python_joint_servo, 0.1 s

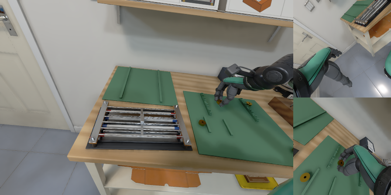R joints 144 114 -112 127 62 -81 39, 428 -479 894, 1 -1 -100, 90 -43 1, 17, tips 15 31 124, 23 63 125, 6 64 125, -10 42 56, -22 42 51. L joints 111 125 -60 131 124 -83 -18, 304 386 1011, 0 1 -100, -86 50 1, 96, tips 15 12 123, 21 -106 124, 4 -106 125, -13 -107 122, -28 -104 102. Torso joints 140. Base. Head -22 25. Camera 203 -35 1185, 69 -35 -63, -37 -92 10
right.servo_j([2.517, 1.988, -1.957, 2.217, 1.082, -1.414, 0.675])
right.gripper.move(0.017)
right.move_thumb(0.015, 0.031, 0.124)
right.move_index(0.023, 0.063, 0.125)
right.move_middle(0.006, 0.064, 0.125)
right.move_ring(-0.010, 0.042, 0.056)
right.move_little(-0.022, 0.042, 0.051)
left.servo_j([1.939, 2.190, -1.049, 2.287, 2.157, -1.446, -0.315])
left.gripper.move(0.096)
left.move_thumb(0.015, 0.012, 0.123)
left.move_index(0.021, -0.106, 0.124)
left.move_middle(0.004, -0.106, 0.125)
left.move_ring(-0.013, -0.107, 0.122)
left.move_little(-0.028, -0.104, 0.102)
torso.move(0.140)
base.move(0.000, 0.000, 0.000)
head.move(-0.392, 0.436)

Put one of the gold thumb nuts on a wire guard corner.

right.servo_j([2.524, 1.870, -2.023, 2.286, 1.056, -1.432, 0.869])
right.gripper.move(0.003)
right.move_thumb(0.016, 0.042, 0.121)
right.move_index(0.023, 0.057, 0.123)
right.move_middle(0.007, 0.058, 0.123)
right.move_ring(-0.010, 0.044, 0.055)
left.servo_j([1.939, 2.190, -1.052, 2.287, 2.155, -1.444, -0.316])
head.move(-0.389, 0.435)
